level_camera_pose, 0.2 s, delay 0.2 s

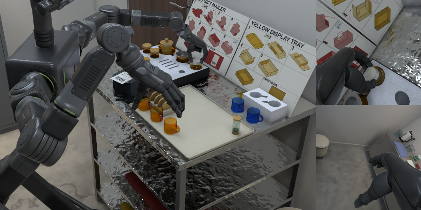R 0 621 977, 0 100 0, 99 0 -13, 96, tips 15 -12 123, 21 106 124, 4 106 125, -13 107 122, -28 104 102. L 189 952 1922, 0 100 0, -99 0 -11, 32, tips 15 -23 125, 23 -70 125, 7 -71 125, -10 -41 58, -22 -41 52. Base. Camera 1036, 0 53 85, 100 0 0
R500655494500600500599500487096t500500500i500500500m500500500r500500500l500500500 L547738730500600500401500489032t500500500i500500500m500500500r500500500l500500500 B500500500

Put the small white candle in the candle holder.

L547738731500600500401500489017t500492499i499504499m500503499r499501500
